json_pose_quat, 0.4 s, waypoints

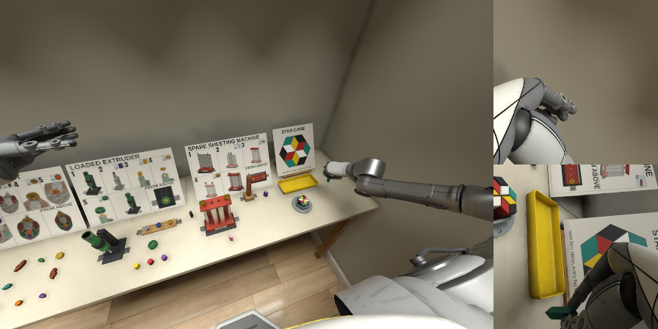R 562 -611 116, 35 -40 -85, 75 66 0, 1, tips 16 37 134, 18 62 135, 7 48 68, -11 46 60. L 598 287 516, 44 -90 -1, -89 -44 12, 104, tips 9 10 133, 25 -112 135, 7 -113 135, -11 -113 131. Base. Camera 133 -26 730, 71 -22 -67, -30 -95 0
{"right": {"position": [0.562, -0.611, 0.116], "rotation": [0.252, 0.395, 0.876, -0.115], "gripper": 0.001, "thumb": [0.016, 0.037, 0.134], "index": [0.018, 0.062, 0.135], "middle": [0.007, 0.048, 0.068], "ring": [-0.011, 0.046, 0.060]}, "left": {"position": [0.598, 0.287, 0.516], "rotation": [0.409, 0.624, -0.339, 0.573], "gripper": 0.104, "thumb": [0.009, 0.010, 0.133], "index": [0.025, -0.112, 0.135], "middle": [0.007, -0.113, 0.135], "ring": [-0.011, -0.113, 0.131]}, "base": [0.000, 0.000, 0.000]}

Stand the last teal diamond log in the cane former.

{"right": {"position": [0.521, -0.493, 0.111], "rotation": [0.261, 0.282, 0.920, -0.077], "gripper": 0.000, "thumb": [0.017, 0.048, 0.131], "index": [0.019, 0.051, 0.132], "ring": [-0.011, 0.045, 0.061]}}
